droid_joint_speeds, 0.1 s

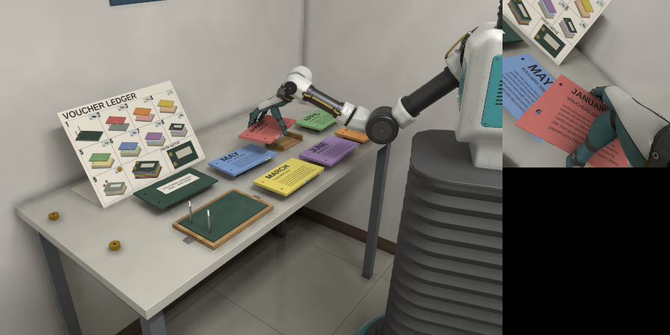R joints 41 3 77 -1 -77 8, 647 -262 93, 3 3 -100, 99 -14 2, 96, tips 16 -22 118, 21 116 119, 4 114 122, -13 114 117, -28 101 104. Torso joints 333. Base. Camera 201 1059 651, 32 -83 -45, -94 -35 -2

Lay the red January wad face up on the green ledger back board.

[0.32, -0.31, -0.37, -0.16, 0.00, -0.14, 0.00, 0.000, -0.021, -0.010, 0.008, 0.020, -0.003, -0.008, 0.015, 0.004, 0.000, 0.000, 0.000, 0.009, -0.009, 0.009, 0.000, 0.000, 0.000, 0.00]
